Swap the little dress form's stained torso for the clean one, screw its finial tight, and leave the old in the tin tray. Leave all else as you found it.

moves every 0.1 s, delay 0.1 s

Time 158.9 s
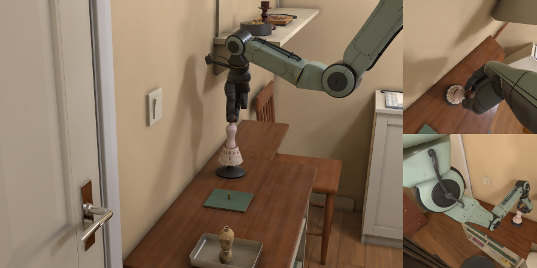C519 R524627672496594466510534593021t520534649i531575650m508575649r486551568e601582622

R498498500501465500500t500497500i500503500m500503500
R498499500502465500500t500494500i500506500m500507500r500499503
R499500499504465502500i500506500r500497507
R500500497506465504500t500498500r500497508
R501500497507465506500r500499507
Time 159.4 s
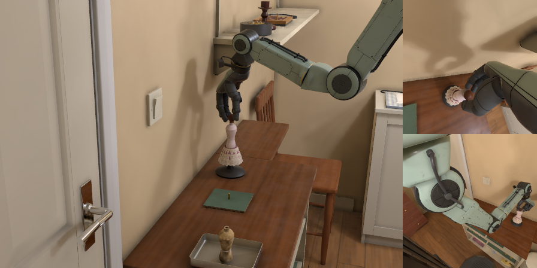C519 R524626672516595475450530581033t520529649i531581650m508582650r487549573e604584622

R501499498506465507500r500500505
R501499498505466507500m501500500
R501500498504466508500r500500502
R501501499502466509500
R502501500501466508500
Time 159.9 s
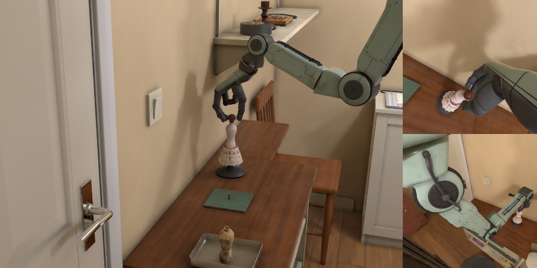C519 R524626672512599496407513533034t520529649i531582650m508582650r487549579e613587619

R502500500500467508500
R502500500499468509500
R502500500499478506500
hold
R500500500
